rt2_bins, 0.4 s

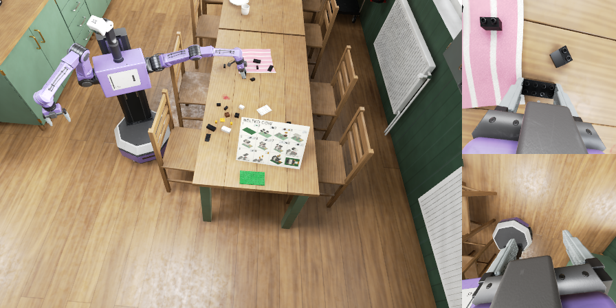R 399 -431 959, 0 0 -100, 0 -100 0, 94. L 168 898 774, 14 31 -94, 91 -42 0, 62. Base. Camera 1845 95 2431, -50 22 -84, 35 94 4

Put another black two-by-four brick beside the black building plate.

0 128 128 128 128 128 128 0 164 101 154 128 128 119 113 128 128 128
